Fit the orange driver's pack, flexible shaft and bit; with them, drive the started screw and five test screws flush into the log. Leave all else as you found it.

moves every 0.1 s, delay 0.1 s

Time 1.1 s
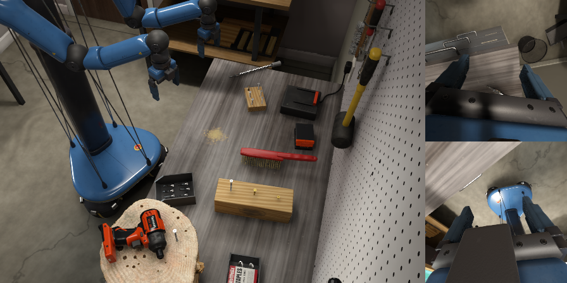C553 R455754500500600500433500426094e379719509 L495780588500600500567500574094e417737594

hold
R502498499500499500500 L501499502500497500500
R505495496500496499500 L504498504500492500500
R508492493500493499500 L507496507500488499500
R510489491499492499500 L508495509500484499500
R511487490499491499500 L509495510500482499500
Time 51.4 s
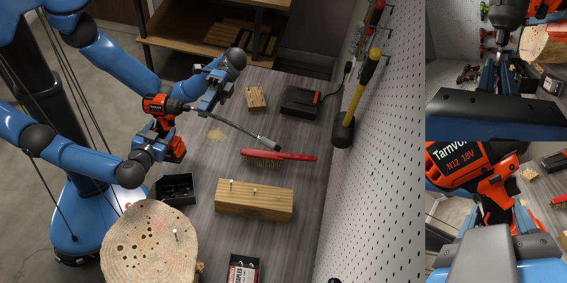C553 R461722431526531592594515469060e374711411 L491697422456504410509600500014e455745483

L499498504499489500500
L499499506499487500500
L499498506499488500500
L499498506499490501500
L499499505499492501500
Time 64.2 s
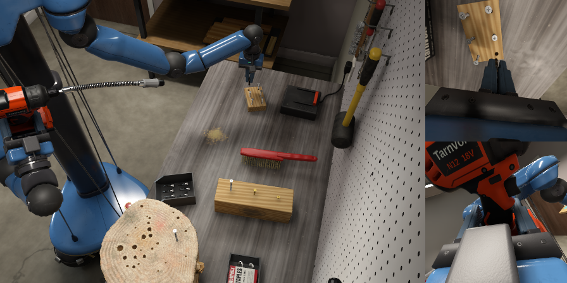C553 R383661400468450580577536553060e351732399 L538778539500600500402500521007e463734514

hold
hold
hold
hold
hold
R498497503
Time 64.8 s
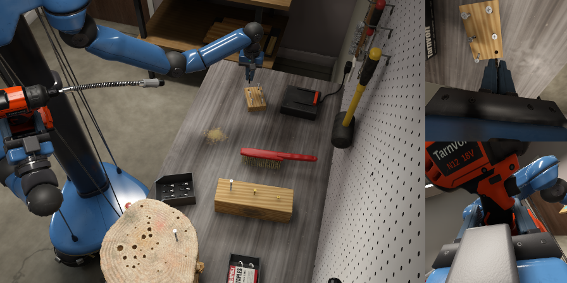C553 R383661400468450580577536553060e351732399 L538777539500600500402500521007e463733514

hold
hold
hold
R499497502 L500497492495498500500
L500495482490497500500
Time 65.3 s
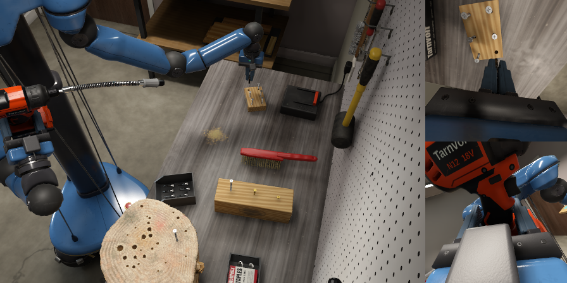C553 R383662400468450580577536553060e351732399 L538777539500600500402500521007e463733514

L500493475486496499500
L500491470484496499500
L499489467482495499500
L499489466481495499500
L500489467481495499500
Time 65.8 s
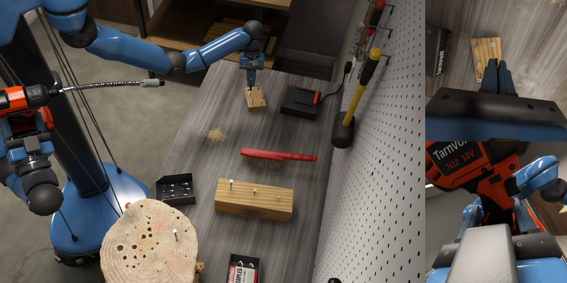C553 R383662400468450580577536553060e351732399 L538773524502597474401506513007e463734514

L500488468482495499500
L499487467482496499500
L498486467481496500500
L496484467481496501500
L494482468482497502500
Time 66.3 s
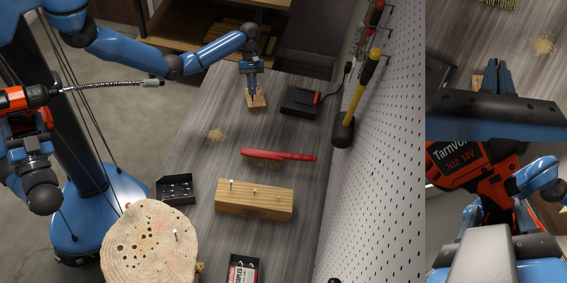C553 R383662400468450580577536553060e351732399 L538767506506582444400509502007e460737514

L492480468482498503500
L490479468481498504500
L488478468481499504500
L487476468482500505500
L486474470482501506500
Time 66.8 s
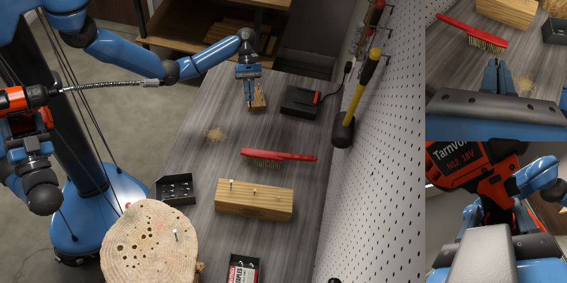C553 R383662400468450580577536553060e351732399 L533756487505559419400502495006e456741511

L484474471482503507500
L482473472483504508500
L481473473484505508500
L480472475485506509500
L480472477485507509500
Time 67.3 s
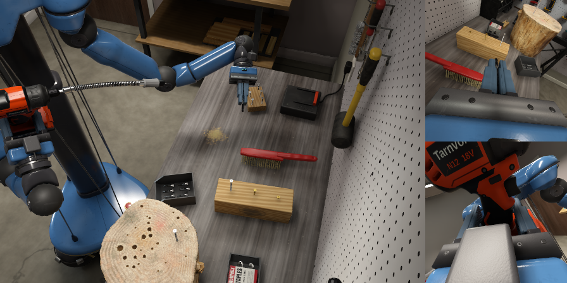C553 R383662400468450580577536553060e351732399 L524742471494531405401487502006e453745507

L479472478485509509500
L479473480486510509500
L479473482488510509500
L479473483488511509500
L479474484488512509500
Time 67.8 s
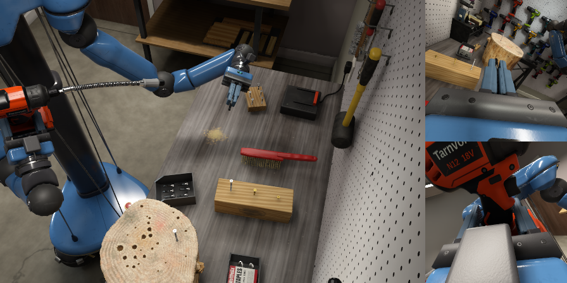C553 R383662400468450580577536553060e351732399 L513727459475503403407473523006e452747502

L479475485488512509500
L480475485489512508500
L480474486489512508500
L480474487489512509500
L480475487489512509500
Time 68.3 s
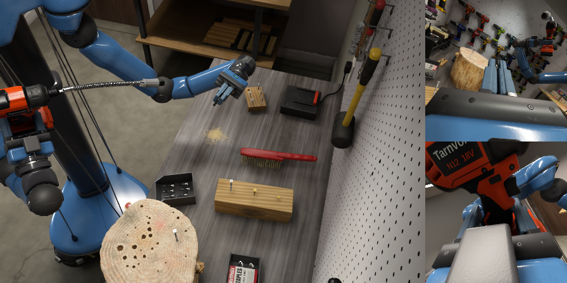C553 R383662400468450580577536553060e351732399 L502713450456478413420466550006e451748496

L481475487489513508500
L481475487489513508500
L481475488489512509500
L481475489489512509500
L482475489489513509500
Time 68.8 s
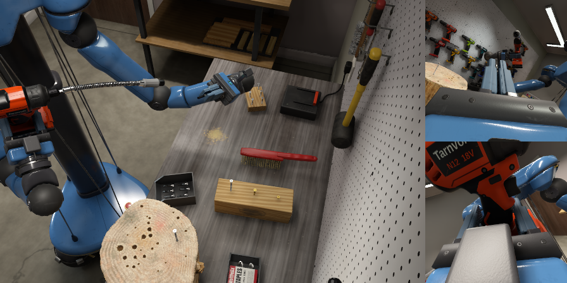C553 R383662400468450580577536553060e351732399 L492700442443453432441466573006e449750488

L482476489490513509500
L481476489491512508500
L481476488492510506500
L481479489495506504500
L481482490498502502500
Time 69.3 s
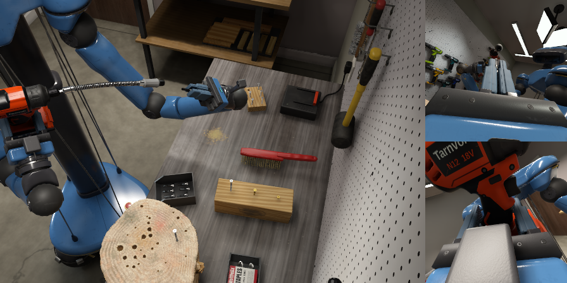C553 R383662400468450580577536553060e351732399 L482686435439434456464473590006e445752479

L483485492
L486488494
L492493497
L497498500
hold
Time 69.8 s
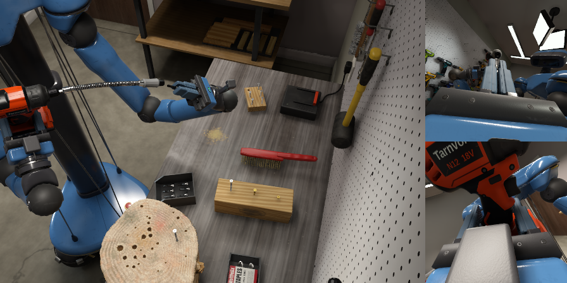C553 R383662400468450580577536553060e351732399 L474679431439432458467474591006e441754477

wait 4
L499499502
hold
hold
hold
L498496501
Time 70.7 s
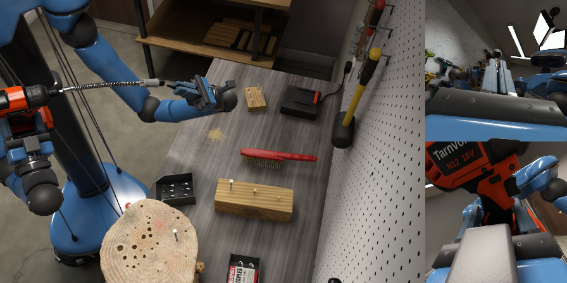C553 R383662400468450580577536553060e351732399 L474680431439432458466474591006e441754477

L497493500
L496491500
L496492500
L497495500
L497497500
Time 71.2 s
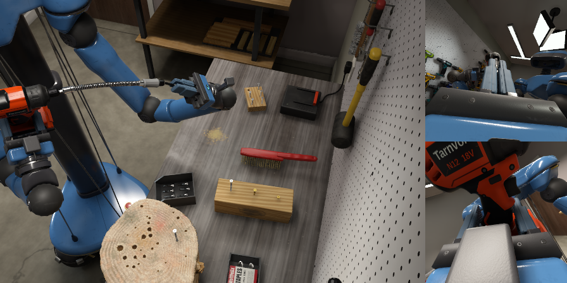C553 R383662400468450580577536553060e351732399 L473677430439432458466474591006e442754477

L497498500
L497498501500500499500
L497498501501501496500
L498498501503502493500
L499498501504503489500
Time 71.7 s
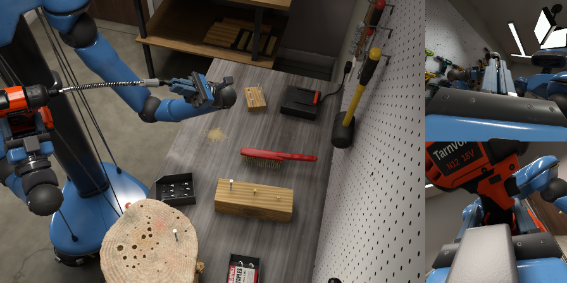C553 R383662400468450580577536553060e351732399 L472676430436435458466474591006e442753476

L499498501505504487500
L500496501505504486500
L500495500504503488500
L499494500503502492500
L497495500502501496500
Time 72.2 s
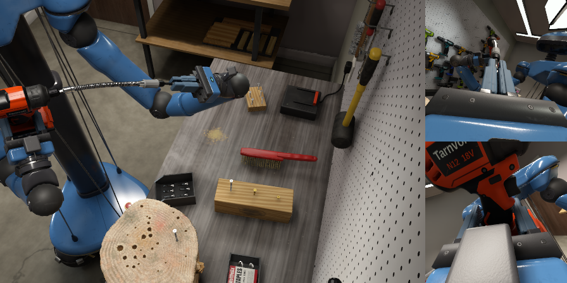C553 R383662400468450580577536553060e351732399 L473674429421455458466475591006e454745474

L497497500
hold
hold
hold
L497497500
L494496499
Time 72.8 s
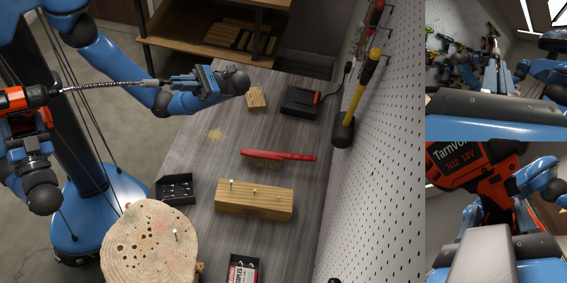C553 R383662400468450580577536553060e351732399 L472673429420457458466474591006e455743473

R499497503500500500500 L492496498
R500497503499500501500 L493496498
R500498503499499502500 L495497499
R502498504498499503500 L495497500
L496497500499501499500
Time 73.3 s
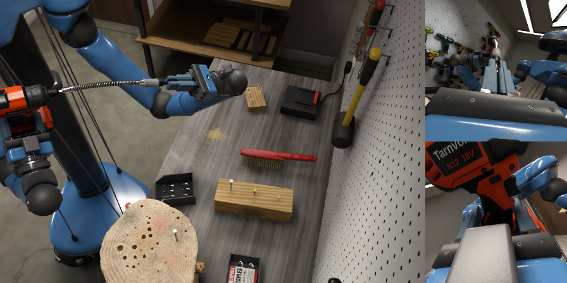C553 R383662400468450581577536552059e351732399 L470672428420457458466474590006e454743473

R502498504499499503500 L496498500
R501498503500499502500 L497499500
R499497502501500500500 L497499501500500500500
R497496501501500498500 L498499502
R496496501502500496500 L500499502
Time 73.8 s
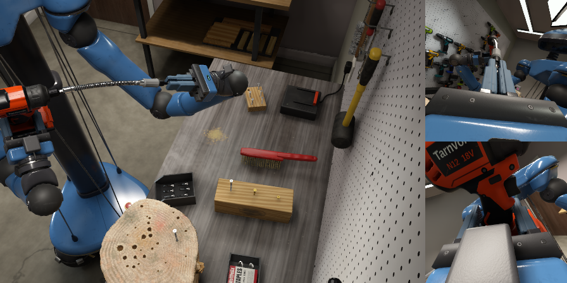C553 R383661400469450581577536552060e351732399 L470672428420457458467475591006e455743473

L501500502500500500500
R497496501501501496500
R497496501501501496500
hold
L499499501500500500500
hold
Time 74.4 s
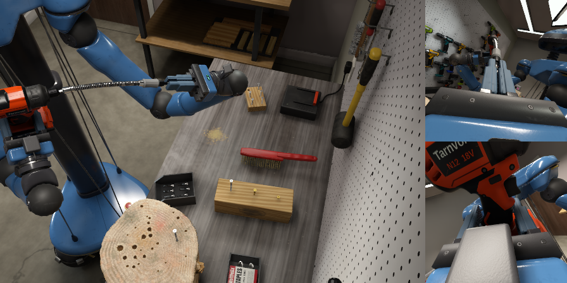C553 R383661400468450580577536553060e351732399 L470672428420457458467474591006e455743473

hold
hold
L499499501
hold
hold
hold
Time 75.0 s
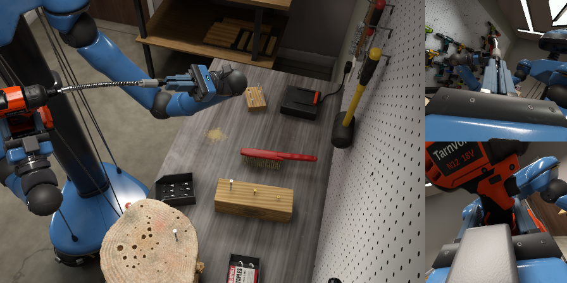C553 R383661400468450580578535553060e351732399 L469672427420458458467474591006e454743472

L500500502500500500522
hold
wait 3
L499499502
hold
L504502505
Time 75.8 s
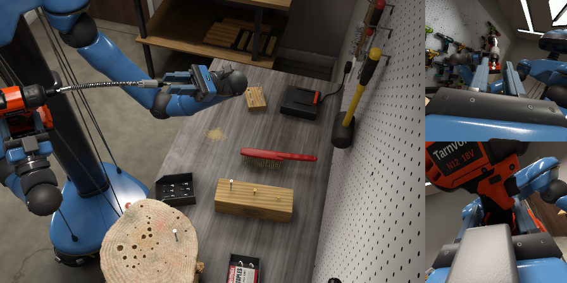C553 R383661400468450580578534552060e351732399 L469672427420458458467474591028e454743473

L514506510
L519509512
L519509512500500500492
R502498500501503498500 L514510504501498499500
R506499496502507497500 L506511491503496496500
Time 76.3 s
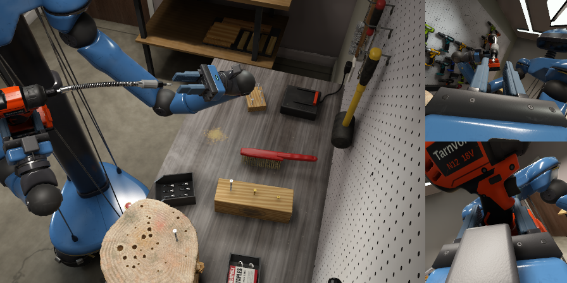C553 R383661400468450580578534552060e351732399 L477676431420457458467474591028e457741475

R511502492502512498500 L501513481505495494500
R516506489501515500500 L500514475506493492500
R519508486500517501500 L501514474506493492500
R521508486500518501500 L501514475506493492500
R522508487500518501500 L501515476506493491500
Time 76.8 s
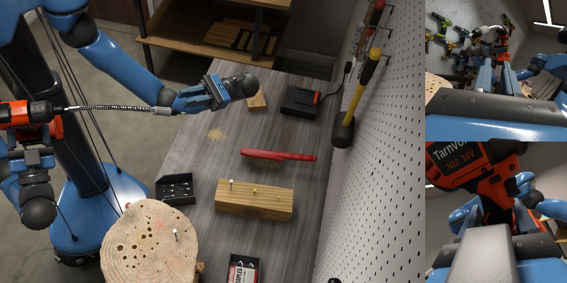C553 R391665394488449585588534533060e348732396 L479684421421470447455471584020e459740473

R522509487499517501500 L501515477506493490500
R521509486498517501500 L502515477506493490500
R521510484498518500500 L502516476506493491500
R521511482498518500500 L502516476507494491500
R521512482497517500500 L502516477507494490500
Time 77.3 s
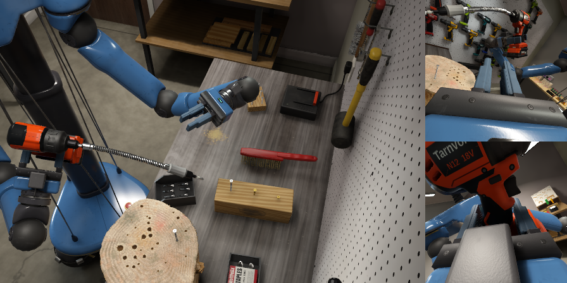C553 R403672385519450585592538502060e344731392 L481693407425490435439471574020e459738469

R521512481495517500500 L503516477506494489500
R521512481495517500500 L504517478506494489500
R520513481494517500500 L504517479507494489500
R520514480493517501500 L504517479507495489500
R520514478493517501500 L504517479507495489500
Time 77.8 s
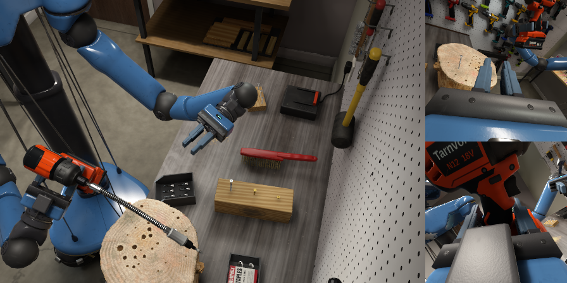C553 R416682372547457577586540469060e342730389 L483703394433513427427476564020e459736464

R519514478492516501500 L504517479507495489500
R518515477491516501500 L505517480506496488500
R518515477491516501500 L505517481507496488500
R518516476491516501500 L505517482507496488500
R517516476490515501500 L505517483507496488500
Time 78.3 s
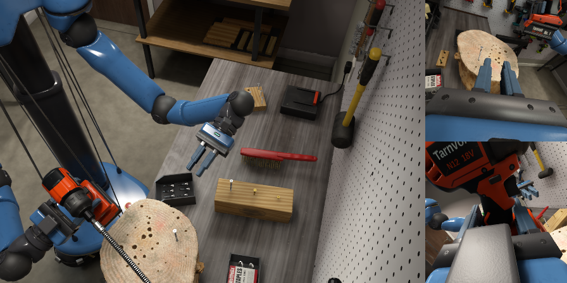C553 R427693358572470563570538439060e340728386 L486713382444536426418485555020e459733458

R516516476489515502500 L505517483507496488500
R516516475488514502500 L505516483507496488500
R515517475488514503500 L505516484507497488500
R514518476489514503500 L505516484507497488500
R510520483492510502500 L504511489506498491500
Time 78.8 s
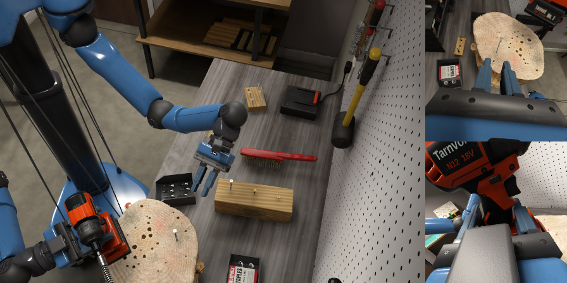C553 R436705343588485545547529417060e340725383 L489723371459557429412498548020e456731451

R504520494495504500500 L501504496503499496500
R501517501
R500514504
R499507504
R499501503
